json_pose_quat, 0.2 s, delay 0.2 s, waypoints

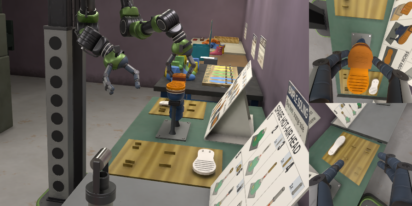R 319 -498 1001, 46 -54 -71, -82 -57 -10, 80, tips 0 -49 146, 12 48 147, -12 48 147. L 476 -166 998, -2 2 -100, 100 0 -2, 50, tips 0 34 145, 12 -33 146, -12 -34 146. Base. Camera 655 -1740 1305, -17 95 -27, 98 19 5
{"right": {"position": [0.319, -0.498, 1.001], "rotation": [0.135, 0.809, -0.445, 0.359], "gripper": 0.080, "thumb": [0.000, -0.049, 0.146], "index": [0.012, 0.048, 0.147], "middle": [-0.012, 0.048, 0.147]}, "left": {"position": [0.476, -0.166, 0.998], "rotation": [0.015, -0.709, -0.705, -0.002], "gripper": 0.050, "thumb": [0.000, 0.034, 0.145], "index": [0.012, -0.033, 0.146], "middle": [-0.012, -0.034, 0.146]}, "base": [0.000, 0.000, 0.000]}

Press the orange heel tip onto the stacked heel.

{"right": {"position": [0.321, -0.499, 1.001], "rotation": [0.135, 0.810, -0.445, 0.358], "middle": [-0.012, 0.049, 0.147]}, "left": {"position": [0.476, -0.166, 1.000], "rotation": [0.020, -0.709, -0.705, -0.002], "gripper": 0.052, "thumb": [0.000, 0.036, 0.145], "index": [0.012, -0.034, 0.146], "middle": [-0.012, -0.036, 0.146]}}
